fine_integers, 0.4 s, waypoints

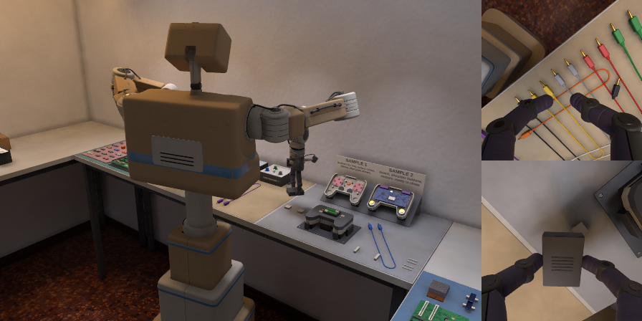R 331 -262 94, 1 0 -100, -83 -56 -1, 40, tips 0 -28 146, 0 29 146. L 316 317 140, 0 0 -100, 75 66 0, 18, tips 0 18 146, 0 -17 146. Base. Camera -1163 -710 793, 85 39 -35, 42 -91 0
33066,-26173,9411,-27668,14692,-132,3992,0,-2786,14609,0,2866,14642,31565,31667,13951,13010,28589,-10,1833,0,1758,14616,0,-1736,14626,0,0,0

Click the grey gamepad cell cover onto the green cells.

27985,-37524,9497,-21953,22477,-40,2505,0,-2324,14482,0,2145,14502,31613,31583,14140,13007,28569,10,1821,0,1745,14610,0,-1682,14623,0,6,3
